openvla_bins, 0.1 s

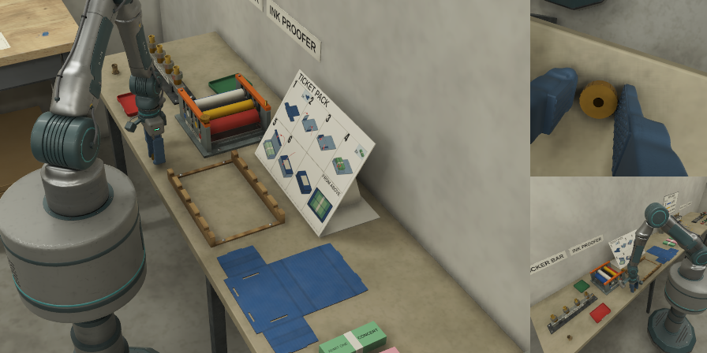R -341 -71 2230, 1 79 61, -45 -54 71, 37. Base. Camera 1324, -1 -79 -61

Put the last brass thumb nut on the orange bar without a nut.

128 128 129 128 128 128 0 128 128 128
